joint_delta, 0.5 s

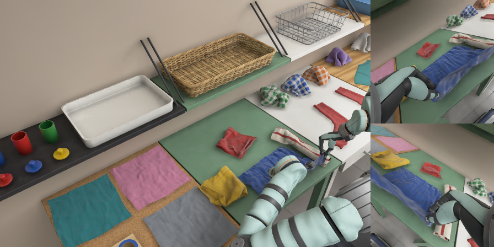R joints 96 61 -118 140 40 -62 149, 350 -112 111, -18 30 -94, 98 5 -18, 0, tips 11 35 105, 17 40 105, 2 40 105. L joints 31 55 -45 139 63 -94 107, 350 123 113, -18 -30 -94, -98 6 17, 0, tips 11 -34 105, 18 -40 105, 4 -41 105. Torso joints 236. Base. Camera -71 796 1028, 64 -42 -65, -58 -81 -4

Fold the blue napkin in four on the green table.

R537491482450540582447500t503520492i499487493m502494497 L538491500450559500483500t504479491i498514493m500506497 B500500500
